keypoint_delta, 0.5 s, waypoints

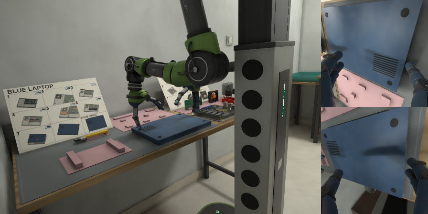R 112 258 1024, -38 88 -28, 72 47 51, 123, tips 0 -71 146, 12 70 147, -12 69 147. L -68 258 890, 38 88 27, -71 47 -52, 122, tips 0 71 146, 12 -68 147, -12 -68 147. Base. Camera 343, -2 24 97, 100 9 0

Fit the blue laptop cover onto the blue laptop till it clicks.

R502445522498499499504503503t500496500i500505499m500506500 L477445504498502498504498503t500504500i500494499m500494499 B500500500
